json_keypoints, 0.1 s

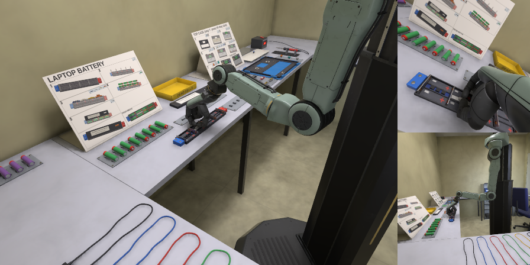R 375 -366 773, 2 16 -99, 62 -78 -11, 0, tips 22 44 129, 25 65 131, 8 54 76, -13 51 68. Base. Camera 509 555 1334, -13 -84 -54, -99 16 -2
{"arm": {"points": [373.0, -385.4, 891.5, 369.2, -358.6, 774.2, 381.6, -374.1, 771.9], "thumb": [22.4, 43.7, 128.9], "index": [25.3, 65.2, 131.4], "middle": [8.1, 54.2, 75.9], "ring": [-13.3, 51.4, 67.7]}, "base": [0.0, 0.0, 0.000]}

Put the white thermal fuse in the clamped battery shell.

{"arm": {"points": [373.7, -384.8, 888.4, 370.0, -358.0, 771.1, 382.4, -373.5, 768.8], "thumb": [23.2, 48.3, 126.7], "index": [25.9, 60.4, 129.0], "middle": [8.1, 53.8, 76.2], "ring": [-13.3, 50.5, 68.1]}}
